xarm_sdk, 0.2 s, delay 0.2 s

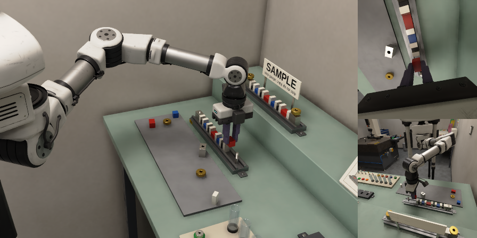R 797 -127 79, 1 -1 -100, 94 -35 1, 19. Base. Camera 5 -752 751, 58 63 -52, 74 -67 1
arm.set_servo_cartesian([797.4, -127.4, 78.9, 179.5, 0.3, 69.8])
arm.set_gripper_position(147)
base.move(0.0, 0.0, 0.0)

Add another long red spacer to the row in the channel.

arm.set_servo_cartesian([797.8, -128.0, 72.5, 179.4, 0.3, 69.6])
arm.set_gripper_position(85)
base.move(0.2, 0.0, 0.0)
